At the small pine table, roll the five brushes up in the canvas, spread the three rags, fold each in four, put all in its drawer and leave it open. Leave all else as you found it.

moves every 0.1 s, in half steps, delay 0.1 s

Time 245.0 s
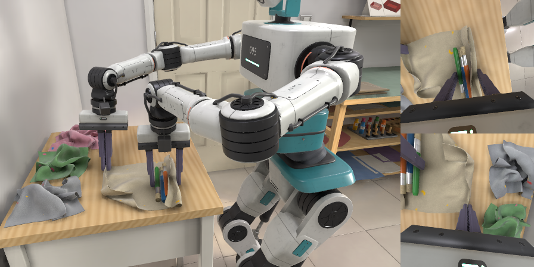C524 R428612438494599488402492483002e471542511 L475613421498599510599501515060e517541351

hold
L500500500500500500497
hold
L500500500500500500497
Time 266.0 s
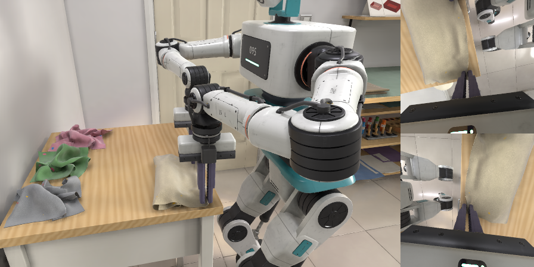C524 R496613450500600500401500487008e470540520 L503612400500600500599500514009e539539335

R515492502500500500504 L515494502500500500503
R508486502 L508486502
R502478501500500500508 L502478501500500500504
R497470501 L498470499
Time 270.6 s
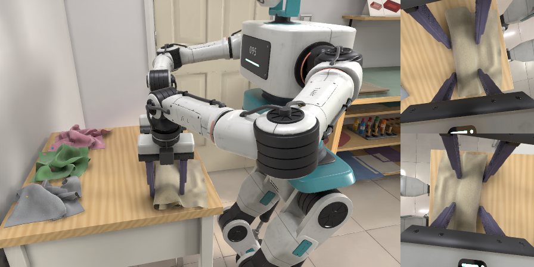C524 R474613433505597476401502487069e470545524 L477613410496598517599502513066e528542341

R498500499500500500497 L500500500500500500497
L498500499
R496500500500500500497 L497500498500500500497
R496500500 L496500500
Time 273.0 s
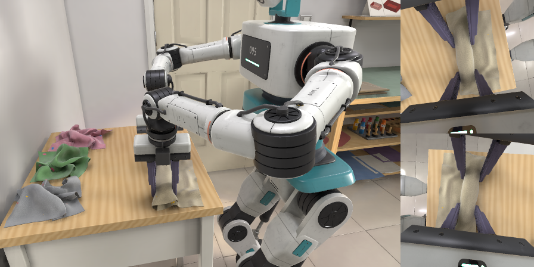C524 R472613433506597477401503487043e470545524 L475613409496598517599502512042e527542342

hold
R500500500500500500507
hold
hold
hold
hold
L500500500
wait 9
R500498500 L500498500
R500496500 L500496500
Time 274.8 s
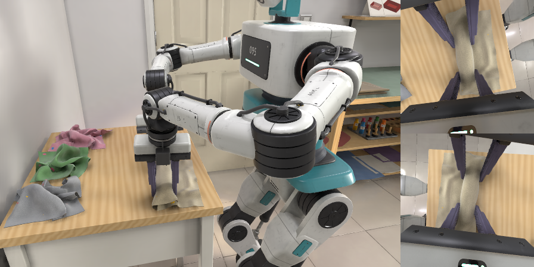C524 R472613433506597477401503486043e470545524 L475613409496598517599502512042e527542342

R498494499 L500494500
R498494499 L500494500
R500494500 L500494500
R500494500 L502494501e497490501
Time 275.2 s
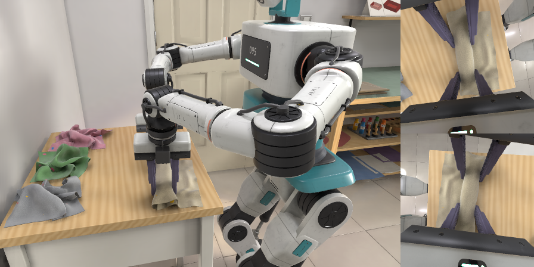C524 R472612433506597477401503486043e470545524 L475612409496598517599502512042e527542342

R500494500 L500494500
R500494500 L500494500
R501492498 L500492500
R501494498
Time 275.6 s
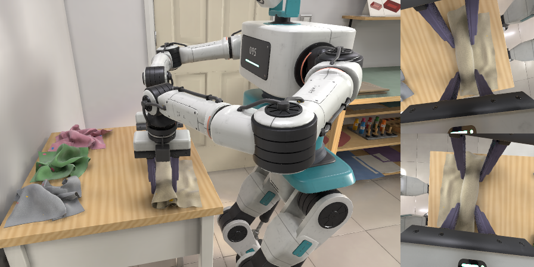C524 R472611433506597477401503486043e470544524 L475611409496598517599502512042e527540342

R500496500 L500494500
R500496500
R500496500 L502496501
hold
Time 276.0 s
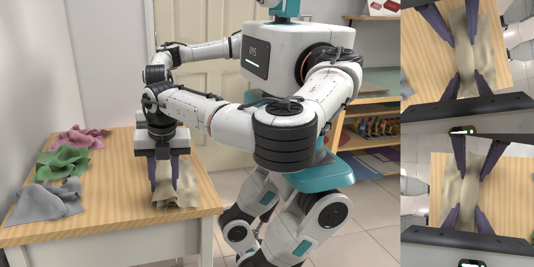C524 R472610433506597477401503487043e470544524 L475610409496598517599502512042e527540342

hold
hold
R497496498 L497496501
R494492499 L496492500
R489484498 L491484499
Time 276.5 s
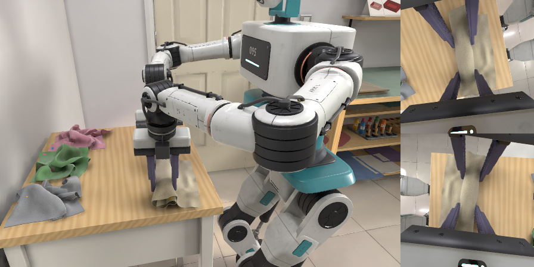C524 R472609433506597477401503486043e470544523 L475609409496598517599502513042e527540341

R488478497499500502500 L489480498500498500500
R484474495 L486476496
R481472493 L481472496
R478470494500498500500 L480470498501498498500
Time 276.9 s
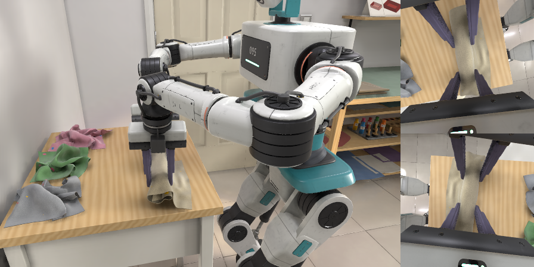C524 R469604432505597477401502486043e470541523 L472604408496598517599502513042e526538342

R477470495 L480472498
R480474495 L481474496
R478476494499498502500 L481476496500498500500
R477478495 L480478498
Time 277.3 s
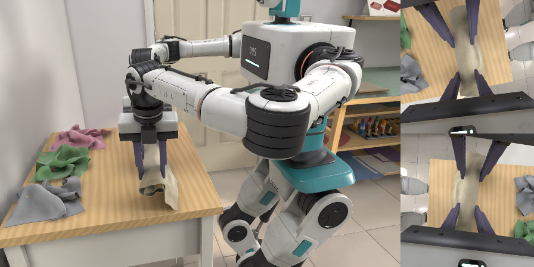C524 R464598431506597477401502485043e469538521 L468598407496598517599501515042e524536343

R475480494 L479480496501498498500
R472482492500498500500 L475482494501498498500
R470482491 L473482495501498498500
R469482493498498499500 L473480495502498497500
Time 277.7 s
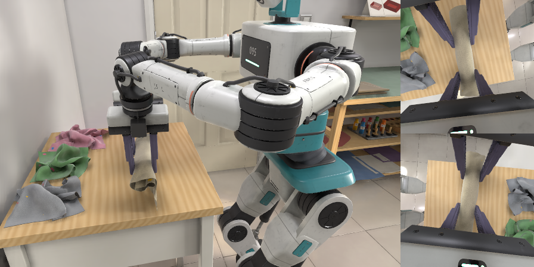C524 R459594430507597477402503483043e469536519 L462594406497598517599500516042e522534345

R469482493499498497500 L473480495500496496500
R469482493499498497500 L473482495
R470484491500498500500 L473484495502498497500
R474486493500498500500 L477488495502498497500e486486515
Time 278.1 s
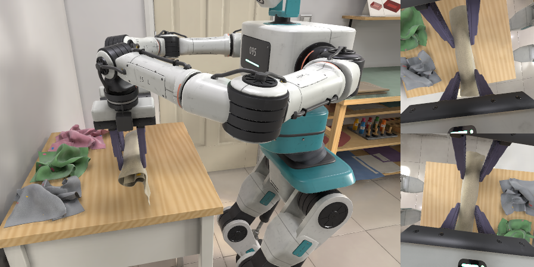C524 R452590428509597477402505481043e470534515 L456590405499598518598498519042e518532349

R480490495 L480490498501498498500e487486513
R484492495498500499500 L487492499501498498500
R490494497 L491494499
R495496497500500500500
